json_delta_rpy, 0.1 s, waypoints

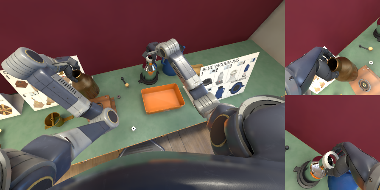R 634 -160 232, 21 3 -98, 96 17 21, 61, tips 16 8 124, 22 84 125, 4 84 125, -13 78 122, -28 80 109. L 489 250 318, 4 0 -100, -100 3 -4, 49, tips 16 -16 124, 21 -80 125, 4 -80 126, -12 -74 122, -28 -75 109. Base. Head -10 62. Camera 98 -11 751, 46 -8 -88, -17 -99 0

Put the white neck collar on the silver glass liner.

{"right": {"position": {"x": 1.2, "y": 1.7, "z": -9.6}, "rotation": {"roll": -0.1, "pitch": -0.1, "yaw": -0.1}, "grip": 0.49, "thumb": {"thumb_x": 0.0, "thumb_y": 17.0, "thumb_z": -1.0}, "index": {"index_x": -0.7, "index_y": -10.8, "index_z": -1.0}, "middle": {"middle_x": 0.6, "middle_y": -5.8, "middle_z": -1.0}, "ring": {"ring_x": 0.0, "ring_y": -0.5, "ring_z": 0.0}, "little": {"little_x": 0.1, "little_y": -0.2, "little_z": 0.0}}, "left": {"position": {"x": 0.4, "y": 0.7, "z": 0.9}, "grip": 0.36, "thumb": {"thumb_x": 1.8, "thumb_y": -27.9, "thumb_z": -6.9}, "index": {"index_x": -1.3, "index_y": 19.6, "index_z": -3.0}, "middle": {"middle_x": -0.2, "middle_y": 8.0, "middle_z": -1.4}, "ring": {"ring_x": 0.0, "ring_y": 0.1, "ring_z": 0.0}, "little": {"little_x": 0.1, "little_y": 0.1, "little_z": 0.0}}, "base": {"forward": -0.2, "left": -0.1, "turn_left": 0.0}, "head": {"pan": -0.7, "tilt": -0.9}}
